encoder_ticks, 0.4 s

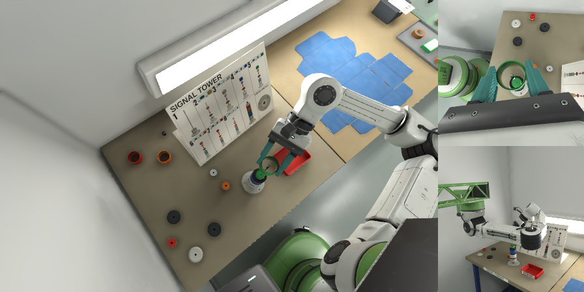R joints 94 86 -85 118 -47 86 -77, 603 -78 278, -15 69 -71, 98 20 0, 49. Torso joints 356. Base. Camera 602 138 860, 22 -25 -94, -70 -72 2
3112,3027,1085,3388,1512,3027,1177,49,356,0,0,2048

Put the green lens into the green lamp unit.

3128,2961,990,3385,1415,3000,1129,45,354,0,0,2048
